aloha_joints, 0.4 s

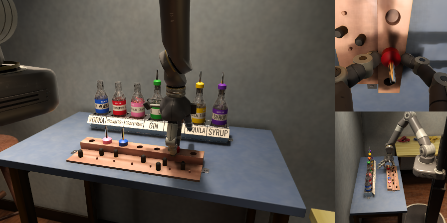R joints 53 49 32 119 -66 29 0, 480 -185 55, 5 1 -100, 96 29 5, 31, tips 0 -29 176, 30 125 157, 0 26 178, -30 125 157. Torso joints 876. Camera -139 -516 406, 82 48 -31, 51 -86 1
[0.922, 0.861, 0.553, 2.084, -1.156, 0.513, -0.002, 0.20, 0.000, -0.029, 0.176, 0.030, 0.125, 0.157, 0.000, 0.026, 0.178, -0.030, 0.125, 0.157, 0.876]

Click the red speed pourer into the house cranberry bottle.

[0.924, 0.858, 0.555, 2.085, -1.154, 0.514, -0.004, 0.08, 0.000, -0.016, 0.173, 0.030, 0.118, 0.163, 0.000, 0.007, 0.172, -0.030, 0.118, 0.163, 0.876]
